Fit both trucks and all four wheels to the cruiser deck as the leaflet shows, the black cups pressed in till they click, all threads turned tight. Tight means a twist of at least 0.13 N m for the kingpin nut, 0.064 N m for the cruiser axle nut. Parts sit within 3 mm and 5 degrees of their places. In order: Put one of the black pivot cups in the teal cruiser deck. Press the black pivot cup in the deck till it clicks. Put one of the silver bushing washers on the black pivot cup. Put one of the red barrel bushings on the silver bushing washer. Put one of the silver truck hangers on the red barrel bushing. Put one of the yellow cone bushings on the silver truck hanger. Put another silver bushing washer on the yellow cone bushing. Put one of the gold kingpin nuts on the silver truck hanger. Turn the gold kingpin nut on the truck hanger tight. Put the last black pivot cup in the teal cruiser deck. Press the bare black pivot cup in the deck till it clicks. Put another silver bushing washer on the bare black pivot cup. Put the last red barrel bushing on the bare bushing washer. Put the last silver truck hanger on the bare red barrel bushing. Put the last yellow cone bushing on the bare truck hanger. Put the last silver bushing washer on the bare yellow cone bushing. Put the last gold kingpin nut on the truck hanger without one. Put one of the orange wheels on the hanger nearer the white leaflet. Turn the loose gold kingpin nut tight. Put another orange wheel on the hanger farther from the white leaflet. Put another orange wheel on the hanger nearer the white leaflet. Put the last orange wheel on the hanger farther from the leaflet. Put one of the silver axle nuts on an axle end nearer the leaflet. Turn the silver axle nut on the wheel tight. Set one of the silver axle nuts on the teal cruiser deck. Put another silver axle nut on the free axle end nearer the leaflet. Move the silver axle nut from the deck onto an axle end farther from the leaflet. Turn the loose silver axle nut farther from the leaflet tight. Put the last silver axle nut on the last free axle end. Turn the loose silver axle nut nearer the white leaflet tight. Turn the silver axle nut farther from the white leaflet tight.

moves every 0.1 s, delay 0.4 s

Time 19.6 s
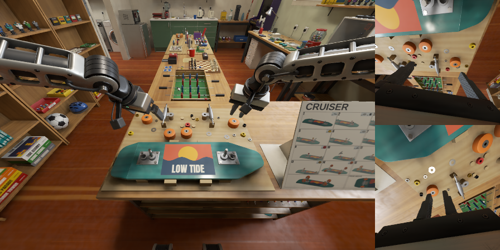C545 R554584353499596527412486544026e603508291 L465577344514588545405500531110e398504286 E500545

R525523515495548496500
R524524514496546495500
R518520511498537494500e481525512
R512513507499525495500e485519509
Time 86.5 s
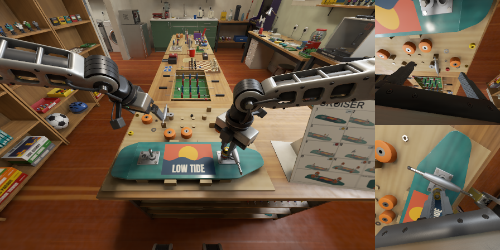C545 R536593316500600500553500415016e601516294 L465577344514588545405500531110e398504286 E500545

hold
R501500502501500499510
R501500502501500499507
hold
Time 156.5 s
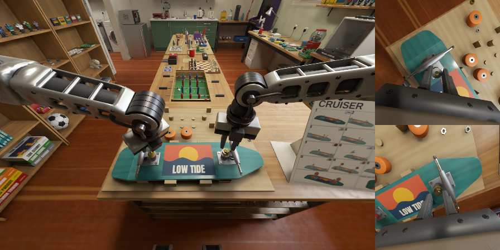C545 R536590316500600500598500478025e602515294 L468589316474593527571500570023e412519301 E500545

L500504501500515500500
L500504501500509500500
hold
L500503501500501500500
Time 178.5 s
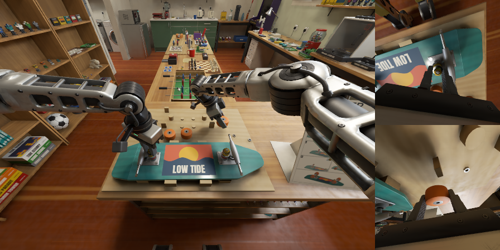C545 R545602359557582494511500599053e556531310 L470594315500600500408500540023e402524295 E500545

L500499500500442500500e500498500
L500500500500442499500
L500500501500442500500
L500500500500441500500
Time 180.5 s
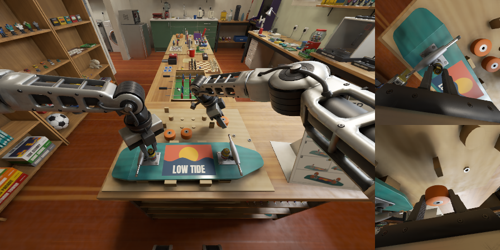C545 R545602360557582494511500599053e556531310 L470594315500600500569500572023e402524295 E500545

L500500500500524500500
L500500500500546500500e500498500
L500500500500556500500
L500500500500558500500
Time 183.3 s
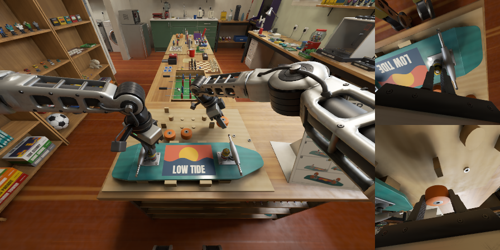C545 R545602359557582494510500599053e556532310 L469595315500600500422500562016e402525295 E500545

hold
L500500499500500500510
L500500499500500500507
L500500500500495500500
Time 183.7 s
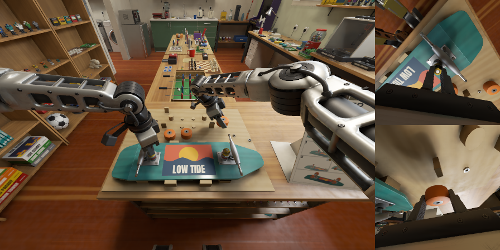C545 R545602359557582494510500599053e556531310 L470594315500600500444500583016e402523295 E500545

L500500501500475500500
L500500500500454500500
L500500500500444500500
L500500500500442500500
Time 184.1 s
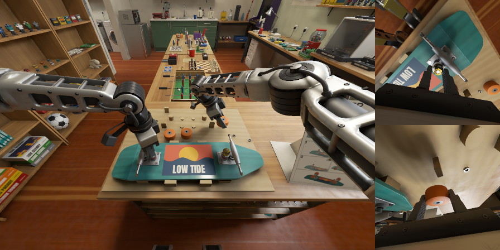C545 R545602360557582494511500599053e556531310 L470594315500600500444500583023e402523295 E500545

L500500500500441500500e500497500
L500499500500441500500
L500499500500442500500
L500500500500442500500
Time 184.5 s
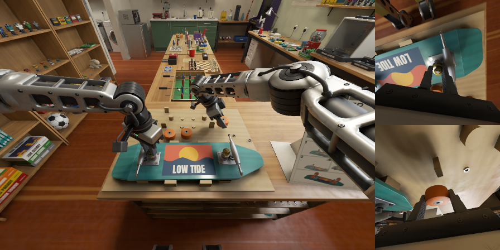C545 R545602359557582494511500599053e556531310 L470594315500600500404500530023e402524295 E500545

L500500500500442500500
L500500500500442500500e500498500
L500500500500442500500
L500499500500441500500
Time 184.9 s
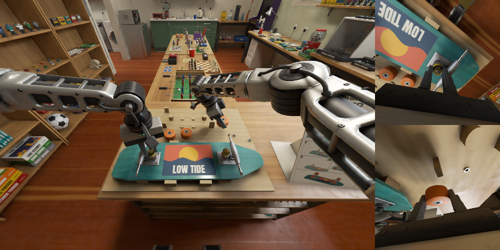C545 R545602360557582494511500599053e556531310 L470594315500600500411500455023e402524295 E500545

L500500500500441500500
L500500500500442500500e500499500
L500500500501442500500
L500500500501442500500
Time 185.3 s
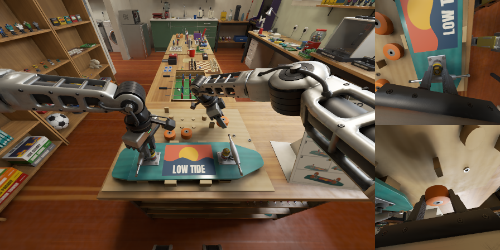C545 R545602359557582494510500599053e556531310 L470594315500600500477500403023e402524295 E500545

L500500500500442500500e500499500
L500500500500441499500
L500500500500441500500
L500500500500442500500
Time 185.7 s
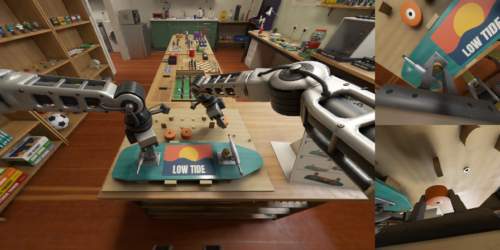C545 R545602359557582494511500599053e556531310 L470594315500600500560500420023e402524295 E500545

L500500500500442500500e500498500
L500500500500442500500
L500500500500442500500
L500500500500445500477
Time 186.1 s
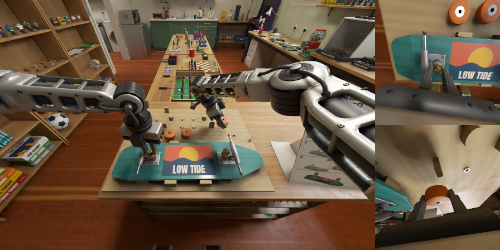C545 R545602359557582494510500599053e556531310 L470594315500600500600500495023e402524295 E500545

L500500500500465500500
hold
hold
L500500500500504500500
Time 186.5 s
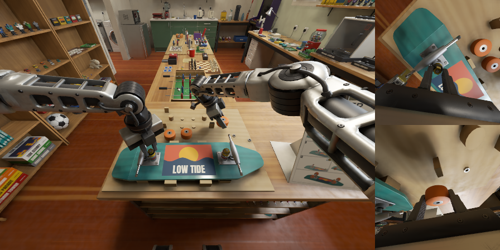C545 R545602359557582494510500599053e556531310 L470594315500600500569500573023e402524295 E500545

L500500500500524500500e500497500
L500500500500546500500
L500500500500556500500
L500500500500558500500
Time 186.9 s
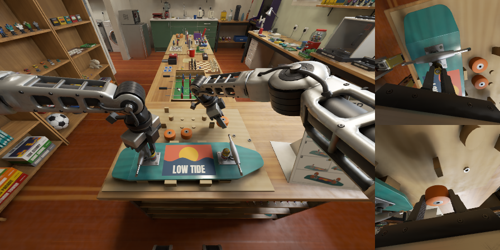C545 R545602359557582494510500599053e556531310 L470594315500600500544500590016e402525295 E500545

L500500500500559500500e501497500
L500500500500559500500
L500500500500558500500
L500500500500558500500
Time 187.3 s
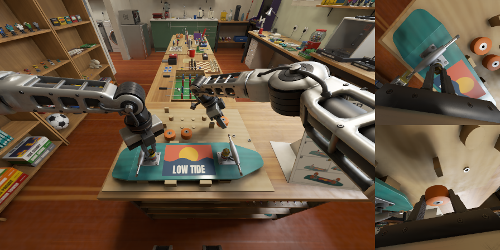C545 R545602360557582494511500599053e556532310 L470595315500600500585500553016e402525295 E500545

L501500500500559500500
L501500500500559500500e502496501
L501500500500558500500
L501500500500558500500
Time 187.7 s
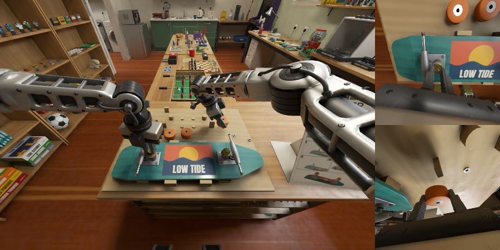C545 R545602359557582494510500599053e556531310 L469594315500600500595500469016e402524295 E500545

L501500500500558500500
L501500500500559500500
L501500500500559500500e499499500
L501500499500558500500
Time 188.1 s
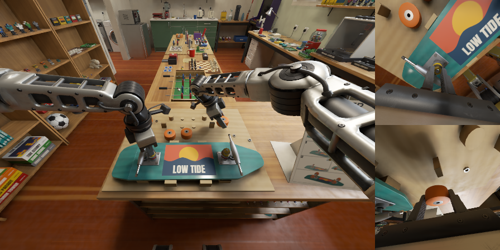C545 R545602359557582494511500599053e556531310 L469594315500600500537500407016e402523295 E500545

L501500499500558500500
L501500499500559500500e500498500
L501500499500559500500
L501500499500558500500
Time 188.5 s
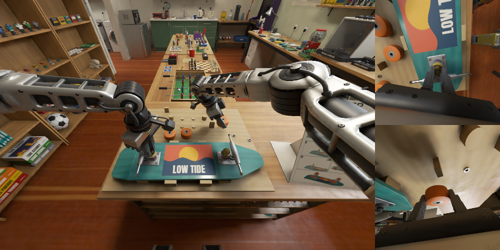C545 R545602359557582494511500599053e556531310 L469594315500600500452500412016e402524295 E500545

L501500499500558500500
L500500499500559500500e501497500
L500500499500559500500
L500500499500554500500
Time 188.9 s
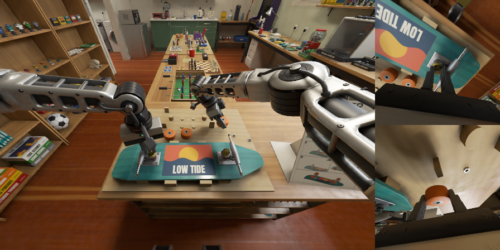C545 R545602359557582494510500599053e556531310 L469595315500600500400500491016e402524295 E500545

L500500499500534500500
L500500499500513500500
hold
hold
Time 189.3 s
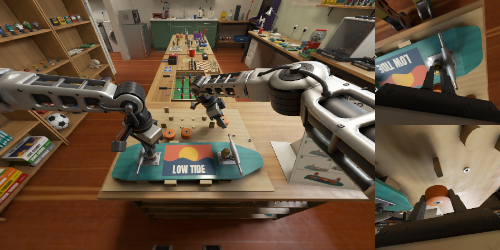C545 R545602359557582494510500599053e556531310 L469595315500600500428500570016e402524295 E500545

L500500499500499500510
L500500499500499500507
hold
hold
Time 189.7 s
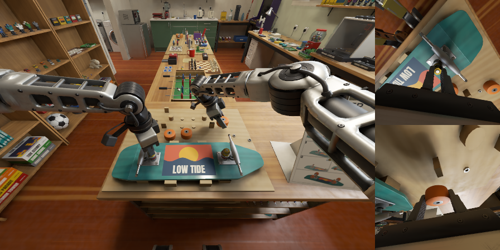C545 R545602359557582494510500599053e556531310 L470595315500600500444500583016e402524295 E500545

L500500501500496500500
L500500500500476500500
L500500500500454500500
L500499500500444500500e500498500
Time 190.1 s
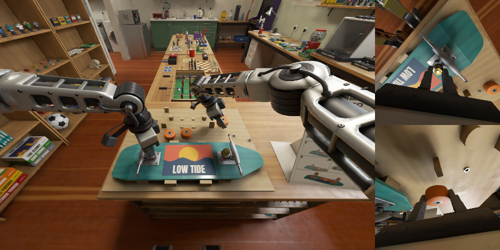C545 R545602360557582494511500599053e556531310 L470595315500600500444500583023e402524295 E500545

L500499500500442500500
L500500500500441500500
L500500500500441500500
L500500500500442499500e501499500
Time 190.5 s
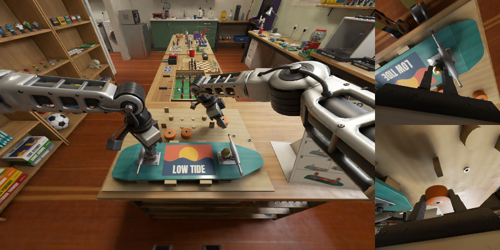C545 R545602359557582494510500599053e556531310 L470595315500600500419500559023e402524295 E500545

L500500500500442499500
L500499500500442500500
L500500500500442500500
L500500500500441500500e500498500
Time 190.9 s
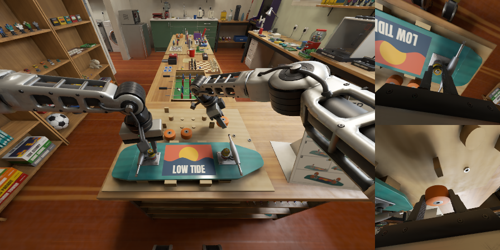C545 R545602359557582494510500599053e556531310 L470594315500600500406500465023e402524295 E500545

L500500500500441500500
L500499500500442500500
L500500500500442500500
L500500500500442500500e500499500
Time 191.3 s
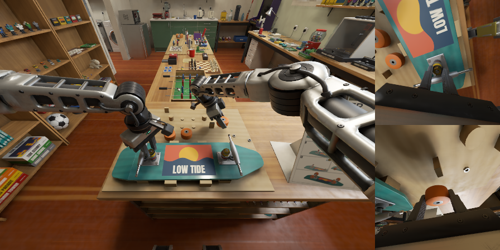C545 R545602359557582494511500599053e556531310 L470595315500600500456500410023e402525295 E500545

L500500500500442500500
L500500500500441500500
L500500500500441500500e500500500
L500500500500442500500
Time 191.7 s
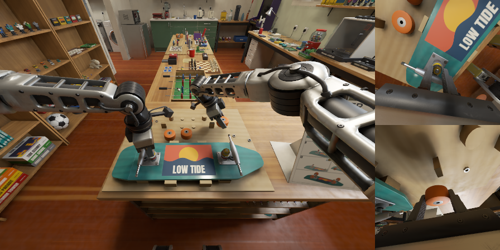C545 R545602359557582494510500599053e556531310 L470594315500600500541500409023e402525295 E500545

L500500500500442500500
L500500500500442500500e500499500
L500500500500442500500
L500500500500442500500
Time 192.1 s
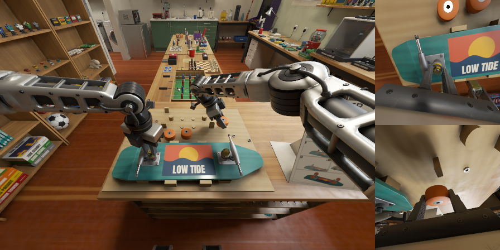C545 R545602359557582494510500599053e556531310 L470595315500600500596500473023e402525295 E500545

L500500500500445500477
L500500500500465500500
L500500500e501496500
Le501495500
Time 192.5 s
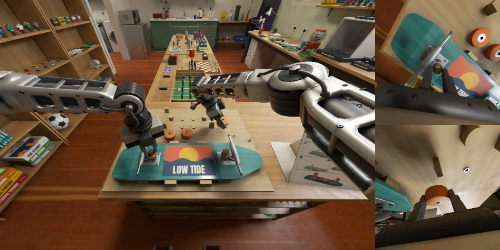C545 R545603360557582494511500599053e556532310 L470595315500600500583500556023e402525295 E500545

L500500500500504500500
L500500500500523500500
L500500500500543500500
L500500500500553500500
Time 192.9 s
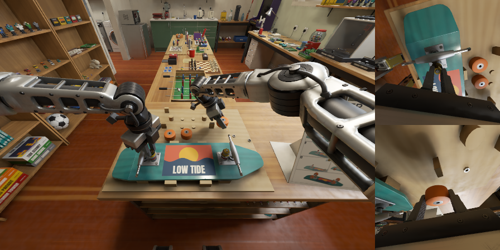C545 R545602359557582494510500599053e556532310 L470594315500600500543500590016e402524295 E500545

L500500500500555500500
L500500500500555500500e500497500
L500500500500555500500
L500500500500555500500
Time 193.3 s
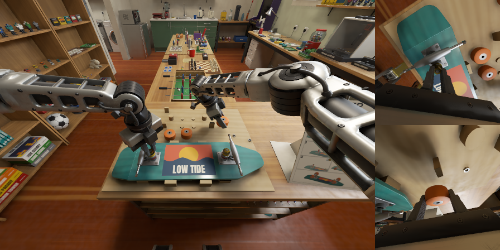C545 R545602359557582494510500599053e556531310 L470594315500600500570500571016e402524295 E500545

L500500500500555500500
L500500500500555500500
L501500500501555500500e500497500
L501500500500555500500
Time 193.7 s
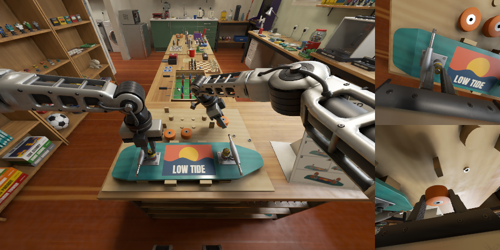C545 R545602360557582494511500599053e556531310 L469594315500600500600500497016e402524295 E500545

L501500500500555500500
L501500500500555500500
L501500500500555500500
L501500500500555500500e499498500
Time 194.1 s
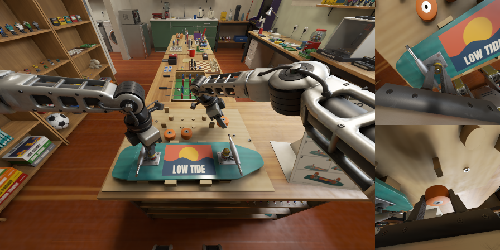C545 R545602359557582494511500599053e556531310 L469594315500600500558500418016e402524295 E500545

L501500499500551500500
L501500499500532500500
L501500499500512500500
hold
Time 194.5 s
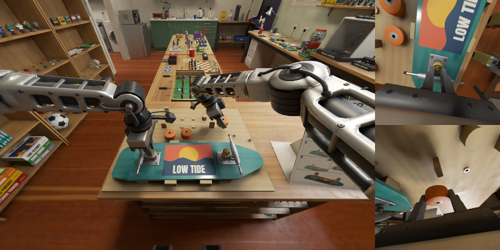C545 R545602359557582494511500599053e556531310 L469594315500600500479500402016e402524295 E500545

hold
L501500499500524500500
L501500499500544500500
L501500499500533500500
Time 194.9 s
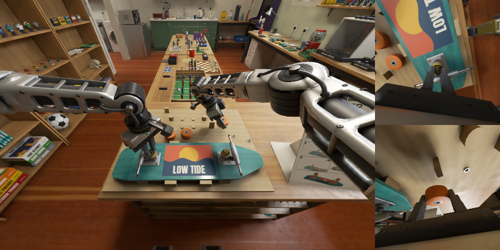C545 R545603359557582494511500599053e556532310 L469595315500600500444500417016e402525295 E500545

hold
hold
hold
L501500499499525500500e500496500
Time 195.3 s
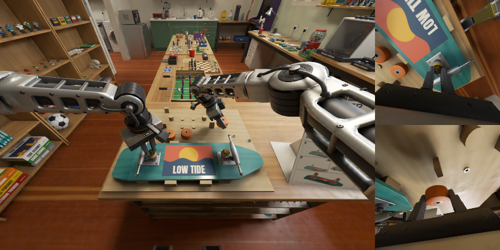C545 R545603359557582494510500599053e556532310 L469595315500600500420500440016e402525295 E500545

L501500499499546500500
L500500499500535500500
hold
hold
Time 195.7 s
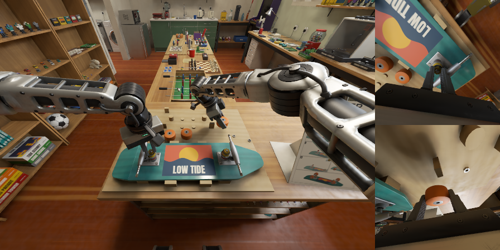C545 R545603359557582494510500599053e556532310 L469595315500600500415500448016e402525295 E500545

L500500500500502500500
hold
L500500500500506500500
L500500500500526500500
